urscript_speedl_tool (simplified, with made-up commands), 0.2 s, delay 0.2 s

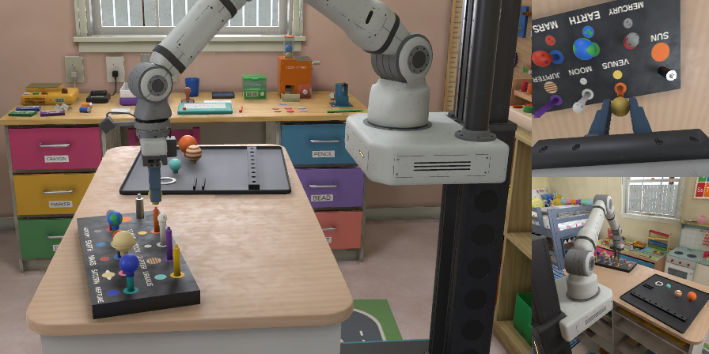R -219 444 1308, 0 100 0, -21 0 98, 26. Base. Camera 553, 0 30 95, 100 -1 0

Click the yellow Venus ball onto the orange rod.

speedl(in_tool([-0.001, 0.001, 0.002, 0.00, 0.00, 0.00]), a=5)
rq_move(255)
set_base([0.000, 0.000, 0.00])
